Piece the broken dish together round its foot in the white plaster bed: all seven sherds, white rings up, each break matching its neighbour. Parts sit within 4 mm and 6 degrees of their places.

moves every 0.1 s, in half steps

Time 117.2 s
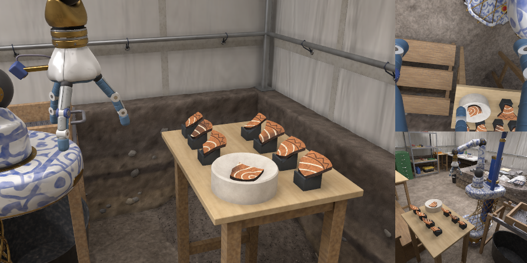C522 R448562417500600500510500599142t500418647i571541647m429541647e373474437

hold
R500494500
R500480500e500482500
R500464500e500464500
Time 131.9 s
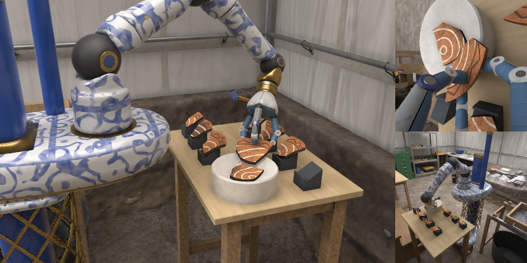C522 R542607498474573437531568566032t500502641i529519648m470519648e501505524

R497512494
R497508494
R497506494
hold
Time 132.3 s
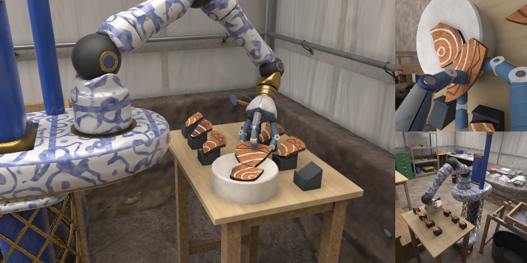C522 R542609497474573437531568566032t500502641i529518648m470519648e501506524

hold
hold
Rt500486508i506504500m494504500
Rt500493503
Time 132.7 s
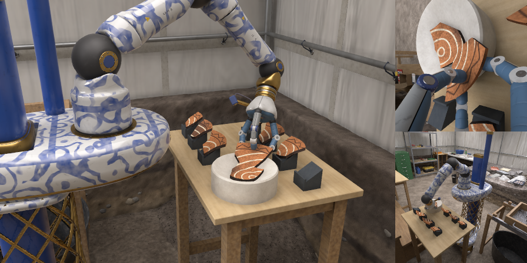C522 R541609497474573437531568566036t500496644i531520648m468520648e501506524

Ri506503500m494503500
Rt500494501i506502499m495502499
Rt500494501i503500499m497500499
Rt500494501m499499499
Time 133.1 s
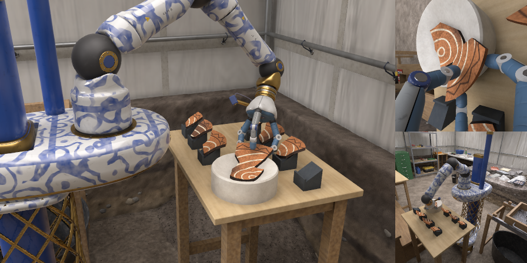C522 R542609497474573437531568566049t500489646i537522647m462522647e501506524

Rt500494501
Rt500495499
Rt500496499
Rt500496499
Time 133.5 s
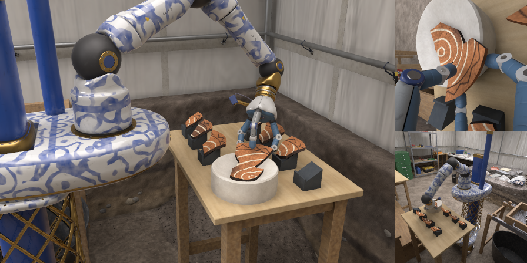C522 R541609497474573437531568566052t500484645i537522647m463522647e501506524

Rt500493500
Rt500493501
R500500500t500484501i493496500m507496500
R504500507t500481501i498499500m502499500
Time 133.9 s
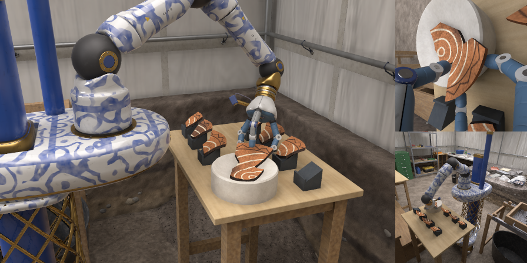C522 R542609497474573437531568566057t500472646i535520647m465520647e501506524

R507500516t500482501i501500500m499500500
R511494523
R512482527t500495500
R510460526501500499500m499501500
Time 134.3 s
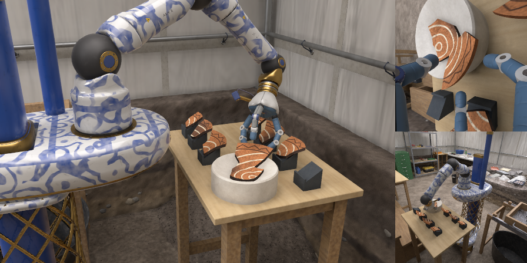C522 R544606502474573437531568566069t500457647i537521647m463521647e502508524

R509442527503504497500
R515440549512516495500
R523450574519528491500
R527468590522534488500
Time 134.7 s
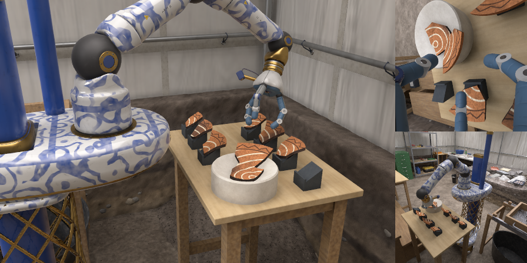C522 R548595515470581449545559567070t500457647i537521647m463521647e501503522

R528484597525538485500
R529494599525540482500
R529498601525540480500
R528502603523540478500
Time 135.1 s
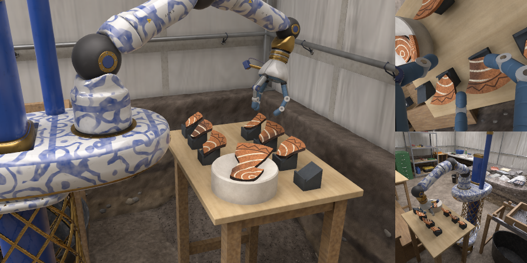C522 R554593538471592473570540559070t500457647i537521647m463521647e504507521

R526506601522540477500
R526516601519538474500e491518522
R525524597516536474500
R520534580513530479500
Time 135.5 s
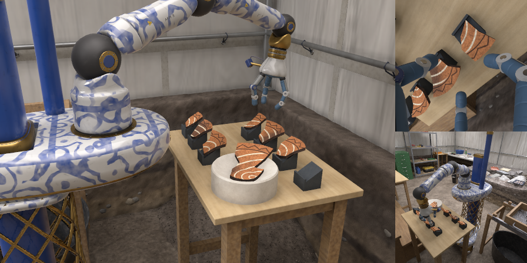C522 R559597560483598491589519541070t500457647i537521647m463521647e503512526

R515540557511522482500
R510536537508516488500
R505524523504510493500
R504514510
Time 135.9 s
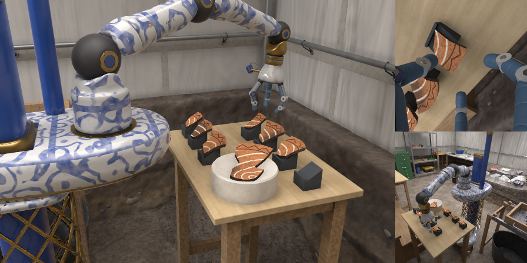C522 R561603567489599496594512532070t500457647i537521647m463521647e502516529

hold
R500500500
hold
Rt500509500i494497500m506497500
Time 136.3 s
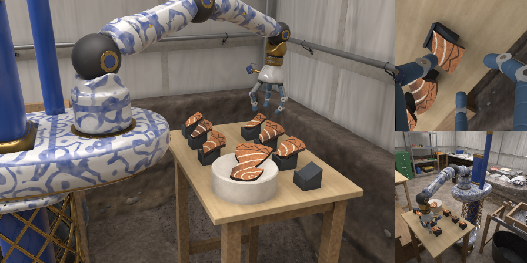C522 R562604567489599497594511532069t500457647i537521647m463521647e502517529

Ri496498502m503498502
Rm503498502
Ri497498501m503498501
Ri495497500m505497500
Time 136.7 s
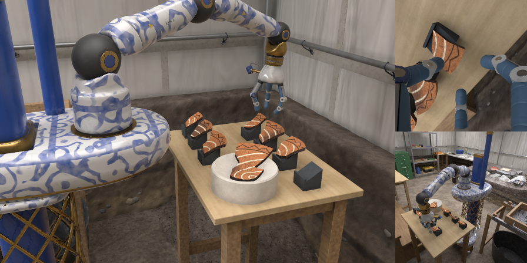C522 R562604567490599497594511532057t500466647i533519648m467519648e502517529

Ri494497500m506497500
Ri494497500m506497500
Ri494497500m506497500
Ri494497499m506496499
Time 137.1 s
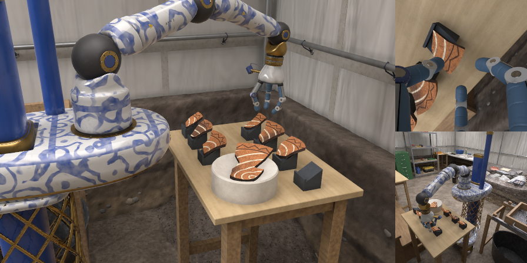C522 R562604567490599497594511532047t500466647i526515648m474515648e502517529

Ri494496499m506496499
Ri494496499m506496499
Ri494497499m506497499
Ri495497499m505497499
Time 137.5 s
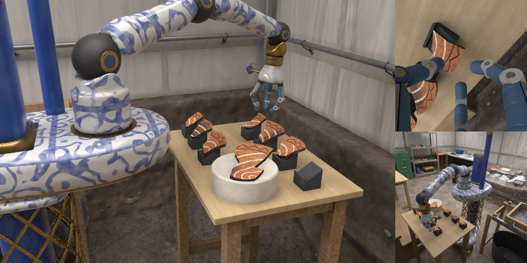C522 R562604567490599497594511532036t500466647i519511647m481511647e502517529

R500502500
R503510503498500504500
R506522503498500510500
R506532503500498514500
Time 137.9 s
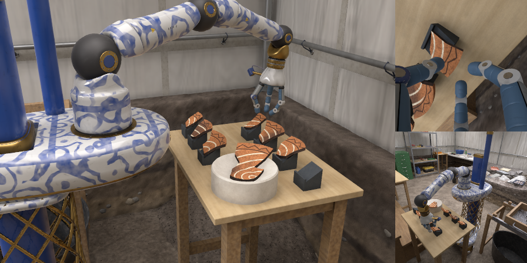C522 R562607568485599496593516532033t500466647i517510647m483510647e505522528

R503536503498498515500
R490532498498498513500
R480526494500498508500
R479512492500500506500
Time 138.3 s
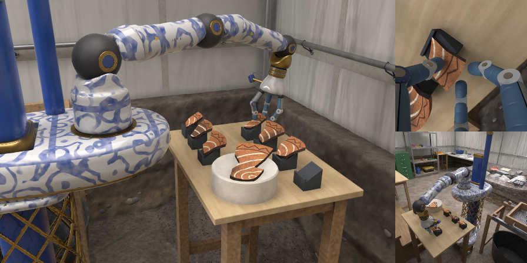C522 R559614567477597494591524534032t500466647i517510647m483510647e509534527

R483504494
R487502495
R489500497
hold
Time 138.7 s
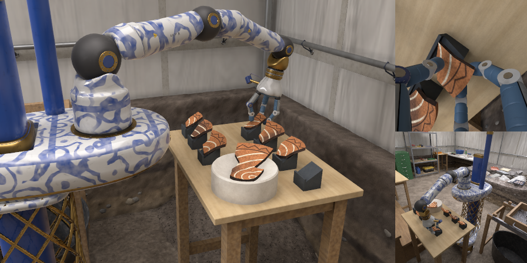C522 R557614566476597494591525533032t500466647i517510647m483510647e507529528

hold
hold
Rt500504502
Rt500507501
Rt500511498
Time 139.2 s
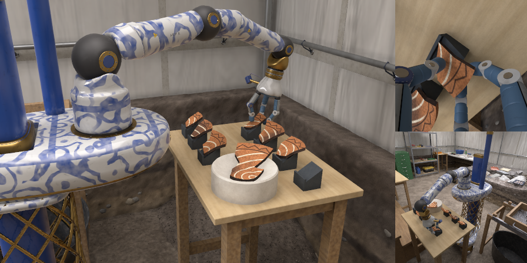C522 R557614566476597494591525533030t500469648i517510647m483510647e507529528

Rt500513496
Rt500512496
Rt500510497
Rt500509498
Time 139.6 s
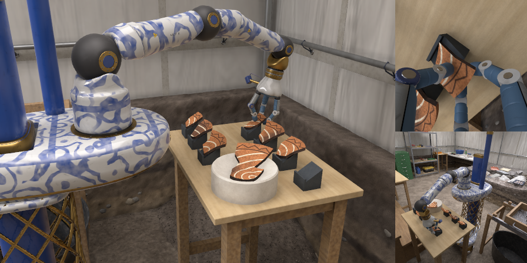C522 R557614566476597494591525533022t500481645i517510647m483510647e507529528

hold
Rt500508499
Rt500508498
hold
Rt500508497i500498500
R503502500i500496500m501498500
R503498500
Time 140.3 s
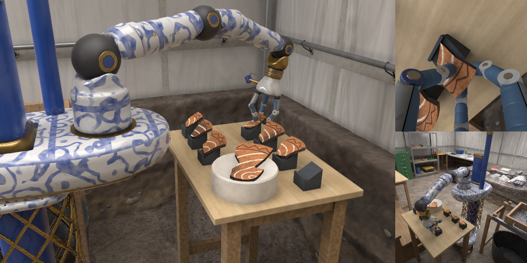C522 R557614566475597494591525533021t500484646i517510647m483510647e507529528

R503494500
R503490500
R503484500
R500480500i499499499m500499499
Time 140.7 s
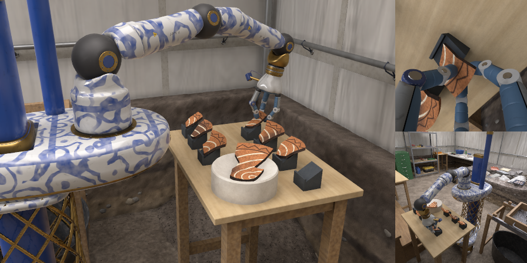C522 R557611566476597494591525533019t500486645i517509647m483510647e507528527

R500476500t500506498m500498499
R501470499t500506498i499501498m500497498
R502464496t500506498i499500498m500496498
R499460493
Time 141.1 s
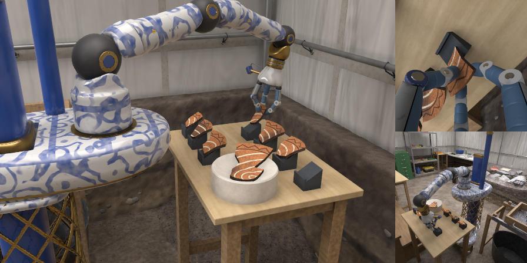C522 R557604566476597494591524533017t500490644i516511646m483509646e506523527

R499456493t500506498i499498500
R500460492500500503500
R499468490
R499480493499500501500
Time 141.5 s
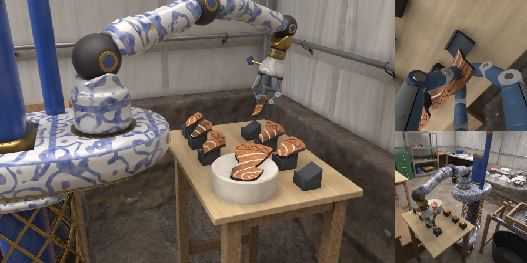C522 R557596564475597495591525533016t500491645i516511646m483509646e505518526

hold
hold
hold
R500490489500500503500
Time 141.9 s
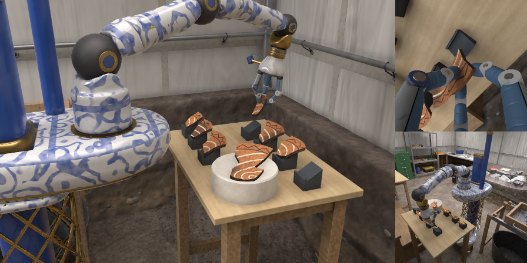C522 R557596563475597494591526533016t500491645i516511646m483509646e505518526

R501482475498500504500
R500478453497500508500
R501478436494498511500
R502482414494498514500
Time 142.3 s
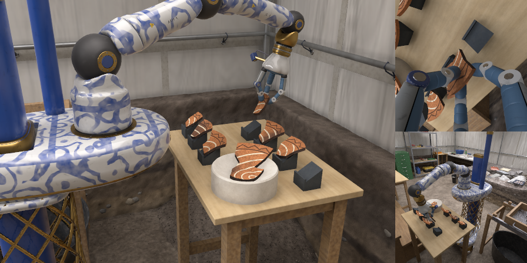C522 R557591552468594491588533533016t500491645i516511646m483509646e507513522

R502486400494500517500
R503490385491500519500e517490465
R503496380491498519500
R501500378491498519500
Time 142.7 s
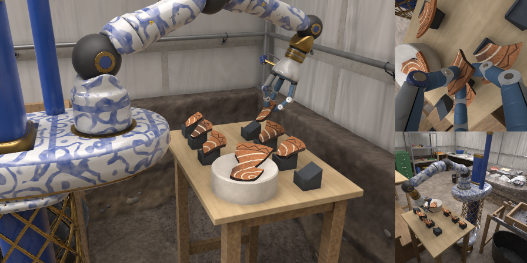C522 R557590527456589486583546531016t500491645i516511646m483509646e510509514

R503502377489500521500
R504508378489500521500
R501516381489498521500
R501532387491498519500
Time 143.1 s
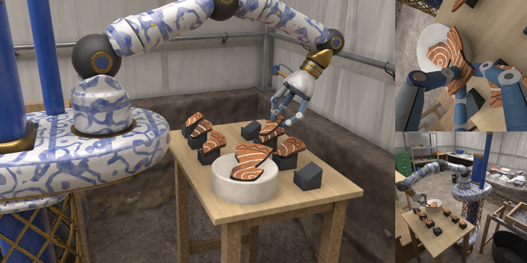C522 R557592500443579480574561528016t500491645i516511646m483509646e517513504

R502546397491498517500
R503552427494498511500
R499548458496500507500
R499534479
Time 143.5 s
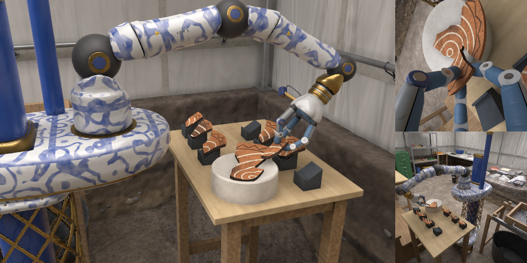C522 R557603486436574477569568526016t500491645i516511646m483509646e523523497

R500522489499500501500
R500510494
hold
hold
hold
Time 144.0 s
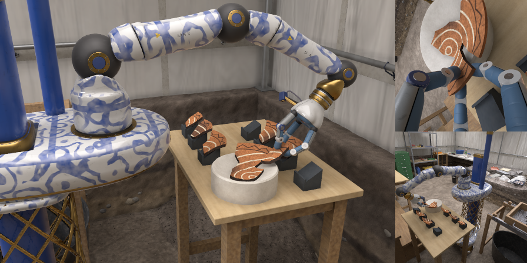C522 R558605484436573476569568526016t500491645i516511646m483509646e523525496

R493506501504494507500
R487516501507490513500
R490520501507494510500
R493518501
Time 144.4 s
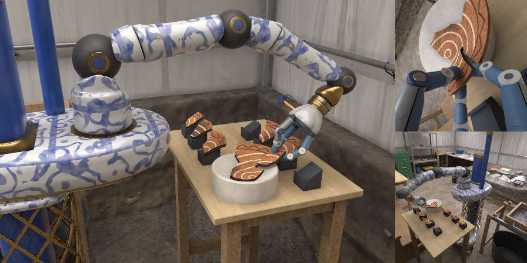C522 R555608485433570476563571531016t500491645i516512646m483509646e524529496

R493514501
R493512501
R496510501i501497500m501500501
R497510503t500506498i502495501m504500501
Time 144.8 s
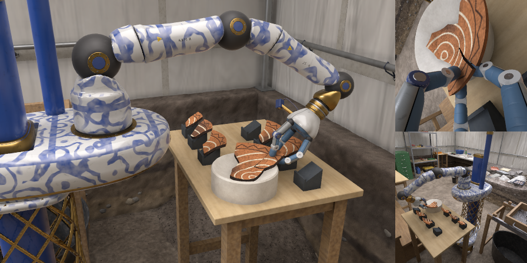C522 R554611485433570476563571531017t500491645i516511646m483510646e524530496

Ri503494501
Rt500507497i502493500
R500500500i501492499m503497500
Ri499492498m501496499
Rt500495499i505499499m496501499
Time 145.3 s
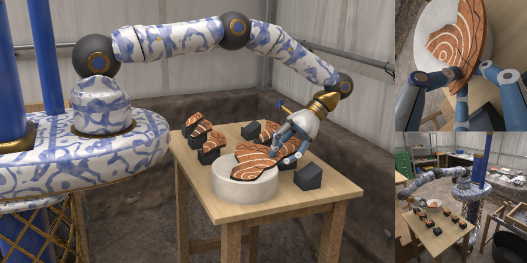C522 R554611485433570476563571531016t500491645i517510648m485511648e524530496

Ri505500499
Rt500495499i504501499m497502499
Rt500495499i504503500m496503500
Rt500495499i504505501m495504501
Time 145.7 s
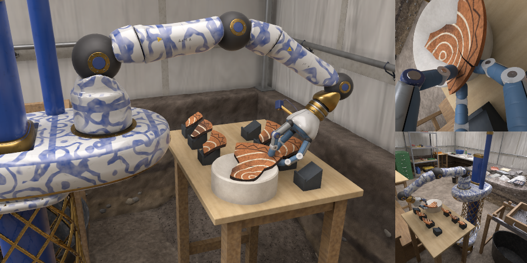C522 R554611485433570476563571531025t500485644i521511646m481512646e524530496

R500500500t500493500i505507501m494504501
Rt500491501i506506501m494504501
Rt500489502i506503500m494503500
Rt500489503i506502500m495502500
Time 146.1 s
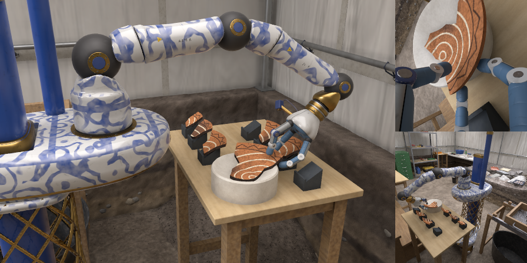C522 R554611485433570476563571531042t500476644i527518648m474517647e524530496

Rt500489502i506501499m495502499
Rt500489501i505502499m494502499
Rt500491501i505502500m494502500
Rt500492500i505503500m494503500
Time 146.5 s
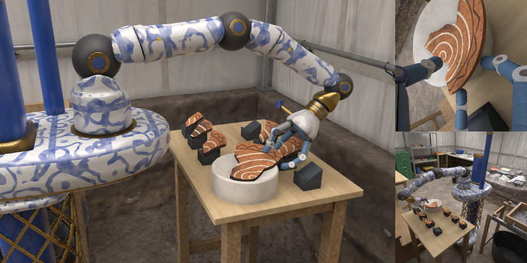C522 R554611485433570476563571531060t500462647i533519647m468519647e524530496

Rm494503500
Rt500499500i501500500m498501500
R507500502t500499500i501501500m498501500
R515500505500500497500t500499500
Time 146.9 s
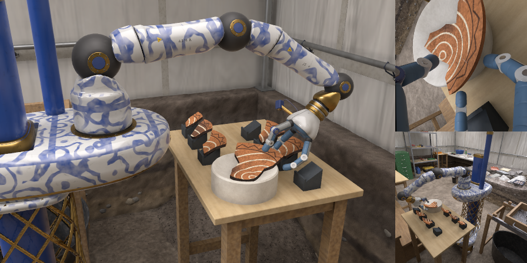C522 R555611485433570476563571531068t500458647i536521647m464521647e524531496

R522494509502500496500
R527482511503500494500
R522462509502500496500
R512440510502500496500
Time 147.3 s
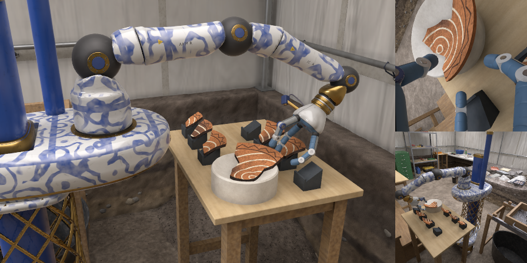C522 R560607487435573477565569532069t500457647i537522647m463521647e525533495

R486432524502502487500e472402529
R456436541505504479500e445354546
R433454554508506471500e422344548
R420474561511508465500
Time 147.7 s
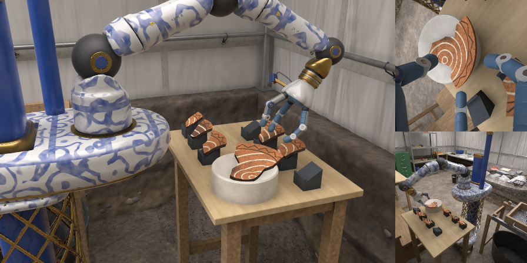C522 R553595496446582482576557533070t500457647i537522647m463521647e514506503

R413488565513508464500
R411494566510506464500
R413504565510508464500
R416516562508508465500
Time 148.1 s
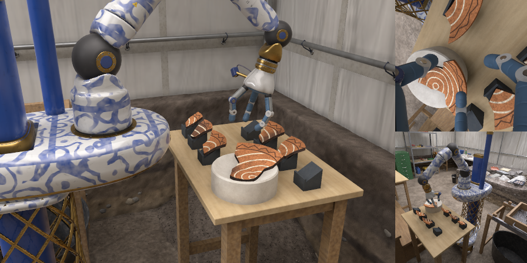C522 R534594511471595492590530531070t500457647i537522647m463521647e492481507

R432528550507506472500
R451538538505504479500
R468536524503502486500
R481526515503502492500
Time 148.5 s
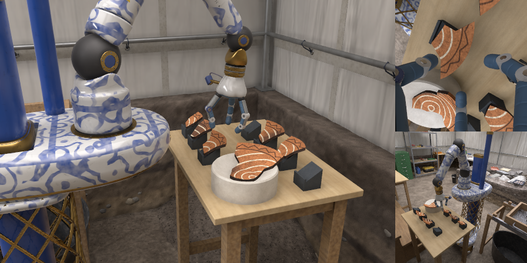C522 R523602519488599496595513529070t500457647i537522647m463521647e482476509

R490514507
hold
R500500500
hold
Rt500502500i498499500m502499500
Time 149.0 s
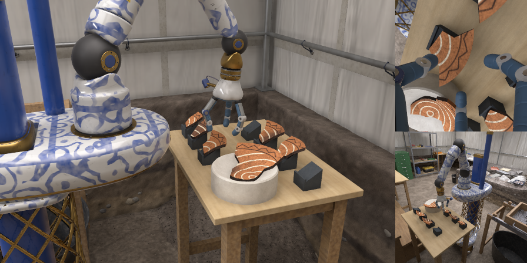C522 R522604521490599497595511529070t500457647i537522647m463521647e482476510

R503508500498500504500t500505500i496497500m504497500
R506520500497500508500t500505500
R507530502495498513500t500505500i495497500m504497500
R506534500497498514500t500505500i495497500m505498500
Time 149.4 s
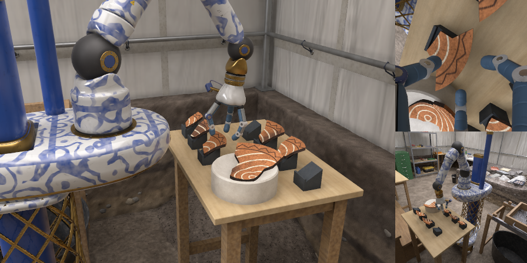C522 R523608521484599495594517529060t500462647i533519647m467519647e486480512

R494530497498500513500t500503499i497498499m503499499
R483524494497500508500t500507499i492495498m509495498
R478514494498500504500t500501500i498499500m501499500
R480506494t500505499i493496498m506496498
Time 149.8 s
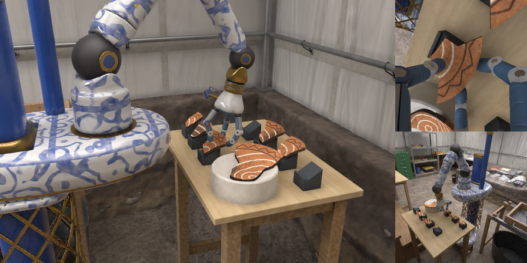C522 R519613520477597493593524529047t500467646i527516646m473516646e490484514

R487502495t500499501i502501501m498501501
R490500498
R494500500t500498501
Rm498501501
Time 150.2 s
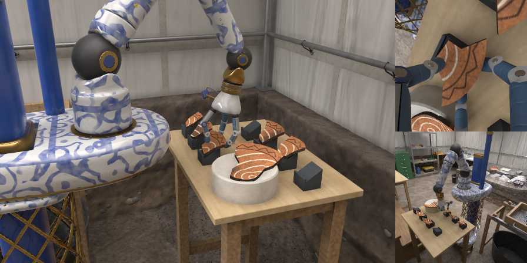C522 R518613519477597493593524529050t500467647i528516647m472517647e490484514

hold
hold
hold
Rt500504502
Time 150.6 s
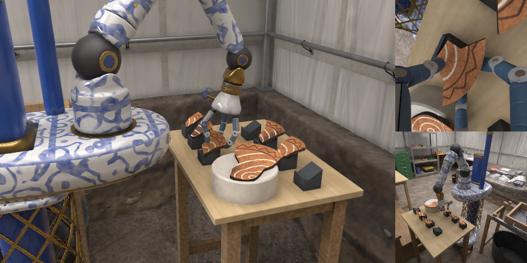C522 R518613519477597493593524529050t500467647i528516647m471517647e490484514

Rt500506501
Rt500511498
Rt500513496
Rt500513496
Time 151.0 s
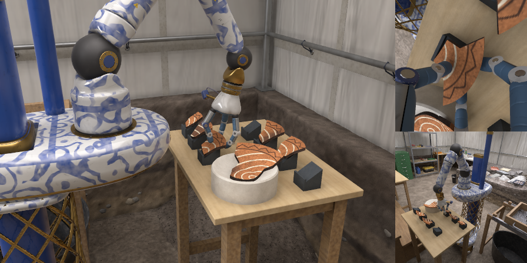C522 R518613519477597493593524529042t500480645i528516647m471517647e490484514

Rt500511497
Rt500510497
Rt500509497
Rt500509497
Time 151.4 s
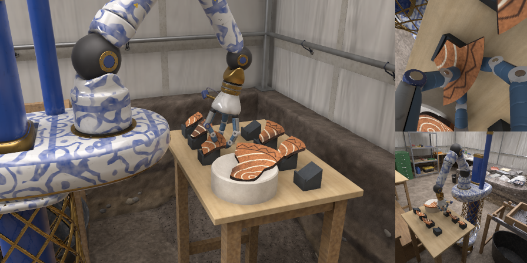C522 R518613519477597493593524529034t500491642i528516647m471517647e490484514

Rt500509497
Rt500508497
Rt500508497
R503500500t500509496
R503498500
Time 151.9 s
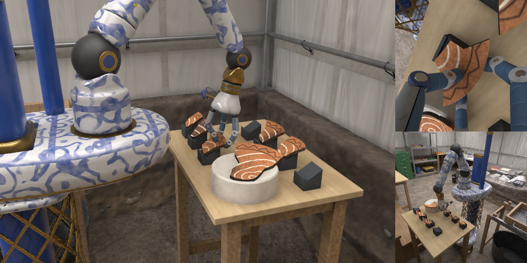C522 R517613519477597493593524529032t500495642i529517647m471518647e490483514

R504494502
R504488502500500500500i500498499
R501484501t500505497m500498499
R500480500t500503498i499497499e484490501
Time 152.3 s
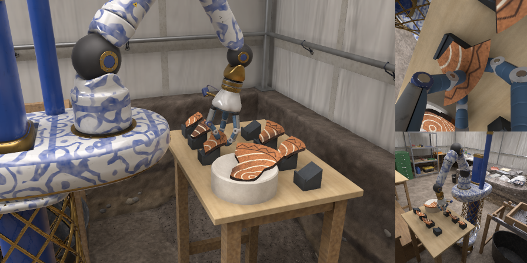C522 R518611519477597493593525529031t500499640i529518647m471519647e489482513

R500476497
R500470497
R503464497
R504460496499502501500t500504498
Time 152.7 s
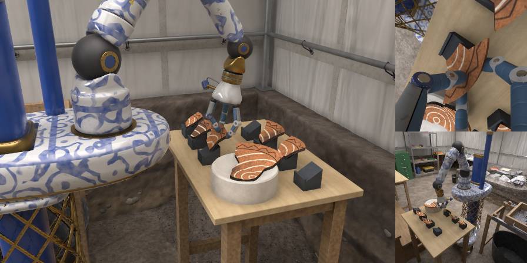C522 R518606519477597493593524529029t500500640i529517646m471518647e485479511

R503458494t500505497
R504460493500504503500t500506497
R504466493500504503500
R503482494t500506497
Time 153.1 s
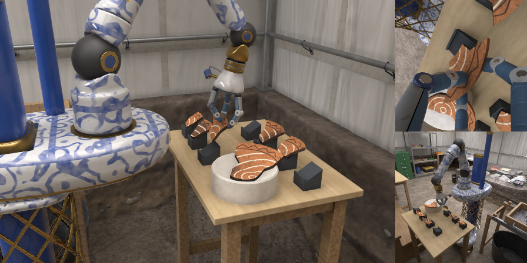C522 R519596517475597493593526526031t500502640i529518646m470519647e482475508

R501494499
hold
hold
R506490489498504504500
